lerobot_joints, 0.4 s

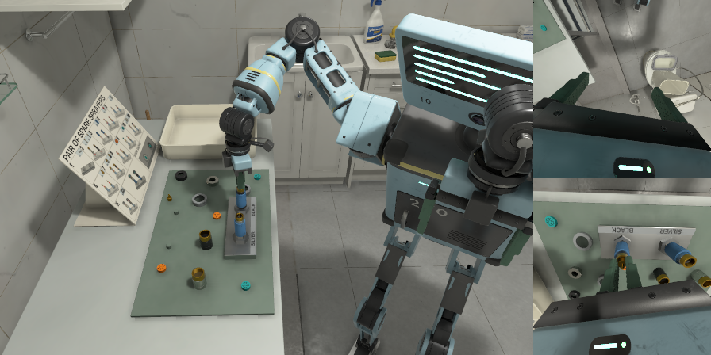R joints 71 133 -67 128 107 -62 40, 205 -556 140, 0 0 -100, 68 73 0, 13. L joints 150 10 -76 76 119 -115 76, 431 23 450, 0 0 -100, 0 100 0, 110. Torso joints 398. Base. Camera 931 -19 912, -65 -40 -64, -52 85 0
{"right_j1.pos": 70.9, "right_j2.pos": 132.7, "right_j3.pos": -66.9, "right_j4.pos": 127.9, "right_j5.pos": 106.7, "right_j6.pos": -61.5, "right_j7.pos": 40.3, "right_grip.pos": 12, "left_j1.pos": 150.2, "left_j2.pos": 10.1, "left_j3.pos": -75.9, "left_j4.pos": 75.7, "left_j5.pos": 119.2, "left_j6.pos": -114.8, "left_j7.pos": 76.3, "left_grip.pos": 100, "t1.pos": 398.5, "forward.pos": 0.0, "left.pos": 0.0, "turn_left.pos": 0.0}

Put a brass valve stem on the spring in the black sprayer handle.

{"right_j1.pos": 70.7, "right_j2.pos": 132.6, "right_j3.pos": -67.2, "right_j4.pos": 128.2, "right_j5.pos": 106.1, "right_j6.pos": -61.1, "right_j7.pos": 40.7, "right_grip.pos": 10, "left_j1.pos": 150.2, "left_j2.pos": 10.1, "left_j3.pos": -75.9, "left_j4.pos": 75.7, "left_j5.pos": 119.2, "left_j6.pos": -114.8, "left_j7.pos": 76.3, "left_grip.pos": 100, "t1.pos": 398.5, "forward.pos": 0.0, "left.pos": 0.0, "turn_left.pos": 0.0}
